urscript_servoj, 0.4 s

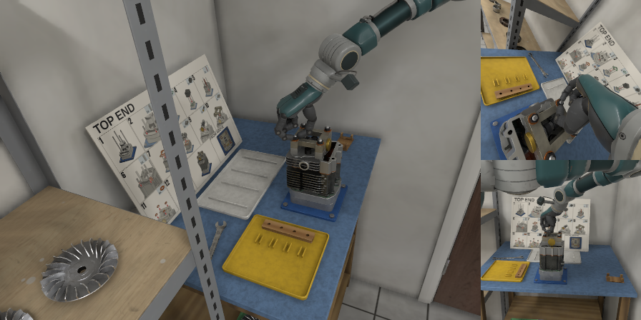R joints 105 62 -126 109 78 -28 17, 538 -188 999, 3 3 -100, 81 59 4, 3, tips 17 33 107, 18 57 107, 7 45 63, -10 42 56, -22 42 51. Torso joints 784. Base. Camera 307 493 1443, 41 -72 -57, -90 -43 -10
servoj([1.8411, 1.0746, -2.2015, 1.8995, 1.3670, -0.4880, 0.2993])
rq_move(248)
set_thumb([0.017, 0.033, 0.107])
set_index([0.018, 0.057, 0.107])
set_middle([0.007, 0.045, 0.063])
set_ring([-0.010, 0.042, 0.056])
set_little([-0.022, 0.042, 0.051])
set_torso([0.784])
set_base([0.000, 0.000, 0.0000])

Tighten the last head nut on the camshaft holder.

servoj([1.7281, 1.0619, -2.0608, 2.0319, 0.8137, -0.8268, 1.1562])
rq_move(255)
set_thumb([0.019, 0.039, 0.103])
set_index([0.019, 0.050, 0.104])
set_base([0.000, 0.000, 0.0003])
